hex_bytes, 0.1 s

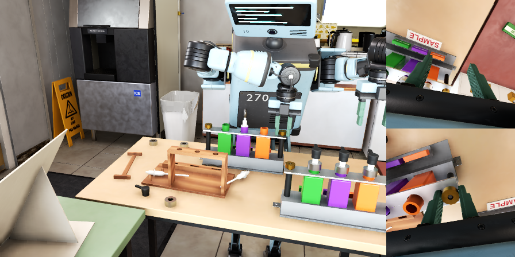R 321 426 1139, 0 100 0, 95 0 -32, 27. L 536 325 961, 0 100 0, 99 0 -12, 62. Base. Camera 576, 0 34 94, 100 0 0

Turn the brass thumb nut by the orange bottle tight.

800800800800800800CCD800800800800800800708800800800
